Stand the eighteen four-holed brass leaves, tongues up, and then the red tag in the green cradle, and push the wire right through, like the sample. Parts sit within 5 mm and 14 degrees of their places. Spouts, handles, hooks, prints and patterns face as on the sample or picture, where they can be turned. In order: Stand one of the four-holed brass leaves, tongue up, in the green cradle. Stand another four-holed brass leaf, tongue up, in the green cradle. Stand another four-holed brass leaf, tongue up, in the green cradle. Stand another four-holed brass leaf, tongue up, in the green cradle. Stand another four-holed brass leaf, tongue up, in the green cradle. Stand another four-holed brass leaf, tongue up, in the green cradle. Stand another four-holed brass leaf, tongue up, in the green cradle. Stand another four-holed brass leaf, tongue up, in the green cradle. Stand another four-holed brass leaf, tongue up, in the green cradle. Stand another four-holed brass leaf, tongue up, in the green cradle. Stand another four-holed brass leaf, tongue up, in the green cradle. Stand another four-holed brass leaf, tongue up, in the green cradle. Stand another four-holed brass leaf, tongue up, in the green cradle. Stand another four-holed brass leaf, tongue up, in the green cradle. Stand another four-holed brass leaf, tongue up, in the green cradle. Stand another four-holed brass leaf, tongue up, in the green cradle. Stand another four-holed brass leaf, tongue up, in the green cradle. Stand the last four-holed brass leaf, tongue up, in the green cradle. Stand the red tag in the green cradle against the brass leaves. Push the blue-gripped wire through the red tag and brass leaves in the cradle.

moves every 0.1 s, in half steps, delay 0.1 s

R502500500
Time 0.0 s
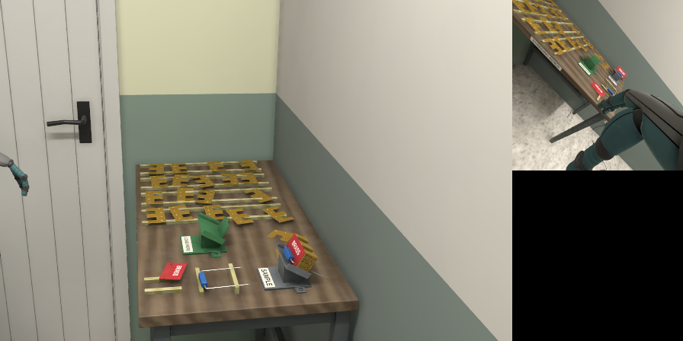C521 R363643565500600500598500519080t513490603i518589604m503590605e289620613

Rm500499500
Ri498500500m500484499
Ri496500500m500463488
Ri496500500m501453468
Ri497500500m502465463
hold
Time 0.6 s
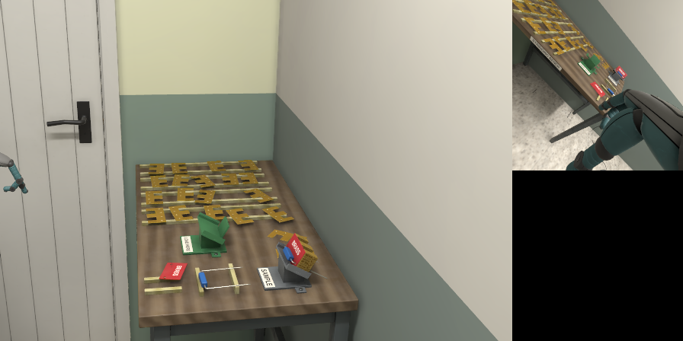C521 R363643565500600500598500519064t513490603i514589604m504545584e289621613

hold
Rm500499494
Rm500500496
R500496500
R500488500e500488500
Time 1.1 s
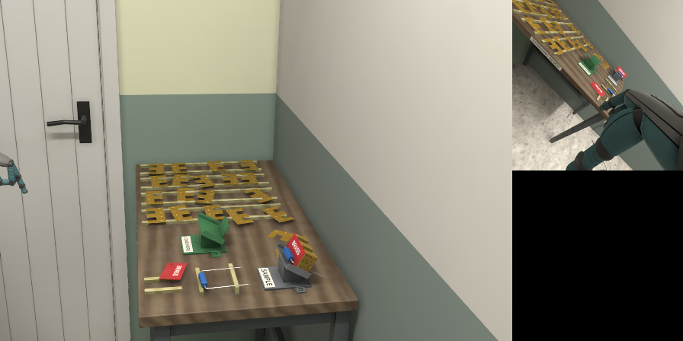C521 R363643565500600500598500519060t513489603i513589604m505536563e289621613

R500476500m500500499e500476500
R502464500e500462500
R502454500e500454500
R502442500e502450498
R502438500e502448498
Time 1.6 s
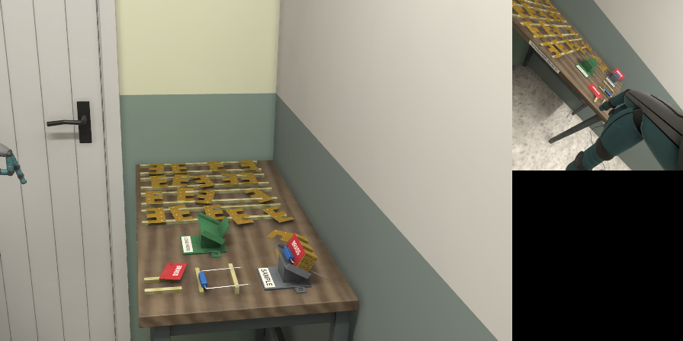C521 R363636565500600500598500519060t513489603i513589604m505536562e289615613

R502440500e502448498
R502444500e500448500
R500448500e500448500
R500448500e500450500
R502452500e500450500
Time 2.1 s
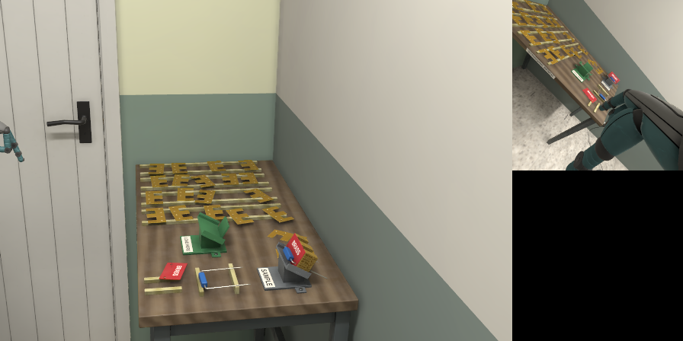C521 R363623565500600500598500519060t513489603i513589604m505536562e289604612

R502450500e500450500
R502452500e500450500
R502450500e500450500
R502450500e500450500
R502450500e500450500
